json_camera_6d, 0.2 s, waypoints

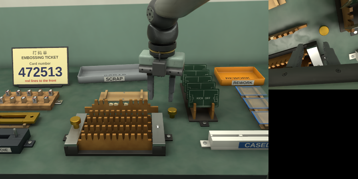R 73 16 735, 3 88 47, 96 10 -25, 43. Camera 1239, -3 -88 -47
{"arm": {"position": [0.073, 0.016, 0.735], "rotation": [0.268, -0.456, 0.848, 0.963, 0.104, -0.248], "gripper": 0.043}}

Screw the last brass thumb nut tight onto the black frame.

{"arm": {"position": [0.103, 0.020, 0.748], "rotation": [0.065, -0.467, 0.882, 0.997, 0.000, -0.074], "gripper": 0.043}}
